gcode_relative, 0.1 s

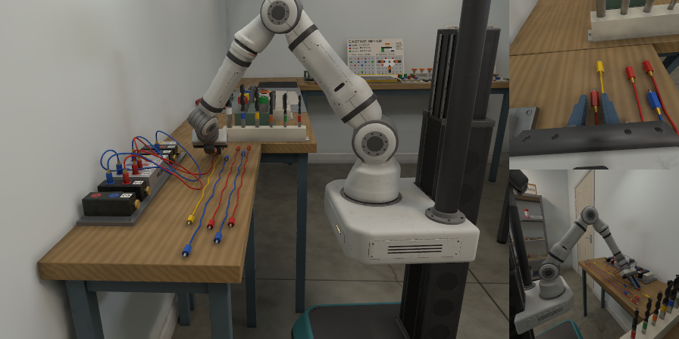R 509 -315 18, -7 -77 -64, -100 8 0, 23. Base. Camera 397 1028 411, -2 -94 -33, -100 3 -2

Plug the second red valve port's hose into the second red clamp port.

G91 G1 X0.0 Y0.0 Z0.0 A0.0 B0.0 C0.0 S0.1
